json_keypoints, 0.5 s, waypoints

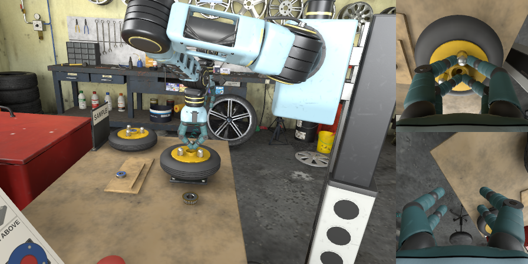R 445 -167 171, 0 0 -100, 3 100 0, 58, tips 18 -37 131, 19 37 131, -19 37 131, -19 -37 131. L 355 88 104, 0 -1 -100, -85 -52 0, 11, tips 18 13 129, 19 -13 129, -19 -5 127, -19 5 127. Base. Camera -8 779 426, 42 -84 -34, -89 -46 5
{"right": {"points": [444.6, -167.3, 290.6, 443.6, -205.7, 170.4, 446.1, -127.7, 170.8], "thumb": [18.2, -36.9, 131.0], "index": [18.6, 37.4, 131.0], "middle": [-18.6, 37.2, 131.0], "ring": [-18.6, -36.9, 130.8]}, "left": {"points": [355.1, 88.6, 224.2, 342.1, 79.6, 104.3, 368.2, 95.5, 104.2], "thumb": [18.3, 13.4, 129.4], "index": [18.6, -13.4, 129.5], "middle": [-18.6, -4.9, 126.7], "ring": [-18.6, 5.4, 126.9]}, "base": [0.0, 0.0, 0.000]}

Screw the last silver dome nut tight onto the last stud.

{"right": {"points": [444.8, -167.0, 290.7, 443.8, -205.7, 170.5, 446.2, -127.4, 170.8], "thumb": [18.6, -37.7, 130.5], "index": [18.6, 37.8, 130.9], "middle": [-18.6, 37.7, 131.0], "ring": [-18.6, -37.6, 130.8]}, "left": {"points": [376.7, 86.5, 223.4, 369.3, 92.9, 103.4, 384.6, 80.0, 103.4], "thumb": [18.3, -3.7, 121.4], "index": [18.6, 14.5, 113.6], "middle": [-18.6, 14.1, 114.7], "ring": [-18.6, -13.6, 114.9]}, "base": [0.1, 0.0, 0.000]}
